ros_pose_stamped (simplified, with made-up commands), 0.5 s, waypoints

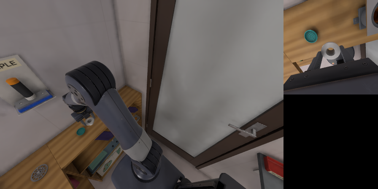R 498 108 115, 0 0 -100, 14 -99 0, 57. Base. Camera -1 96 700, 50 -51 -70, -71 -70 0
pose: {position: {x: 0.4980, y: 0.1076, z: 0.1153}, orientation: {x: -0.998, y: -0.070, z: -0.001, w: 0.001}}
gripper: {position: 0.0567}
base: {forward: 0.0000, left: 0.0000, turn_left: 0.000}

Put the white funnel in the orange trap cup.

pose: {position: {x: 0.5643, y: -0.0504, z: 0.1524}, orientation: {x: -0.998, y: -0.070, z: -0.001, w: -0.002}}
gripper: {position: 0.0490}
base: {forward: -0.0002, left: 0.0001, turn_left: 0.000}
